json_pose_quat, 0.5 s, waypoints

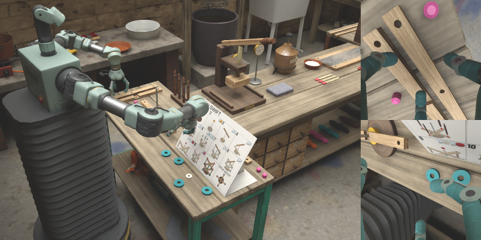R 441 -390 937, 5 56 -83, -50 -70 -50, 102, tips 0 -85 146, 20 12 147, -60 34 147. L 491 303 824, 0 0 -100, 11 99 0, 73, tips 0 44 147, 39 -22 147, -39 -22 147. Base. Camera -444 -1514 1959, 51 65 -56, 78 -62 -1
{"right": {"position": [0.441, -0.390, 0.937], "rotation": [0.288, -0.922, 0.254, 0.053], "gripper": 0.102, "thumb": [0.000, -0.085, 0.146], "index": [0.020, 0.012, 0.147], "middle": [-0.060, 0.034, 0.147]}, "left": {"position": [0.491, 0.303, 0.824], "rotation": [0.002, -0.056, -0.998, -0.002], "gripper": 0.073, "thumb": [0.000, 0.044, 0.147], "index": [0.039, -0.022, 0.147], "middle": [-0.039, -0.022, 0.147]}, "base": [0.000, 0.000, 0.000]}

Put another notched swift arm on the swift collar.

{"left": {"position": [0.490, 0.302, 0.778], "rotation": [-0.002, -0.051, -0.999, -0.001], "gripper": 0.072, "index": [0.038, -0.022, 0.147], "middle": [-0.038, -0.022, 0.147]}}
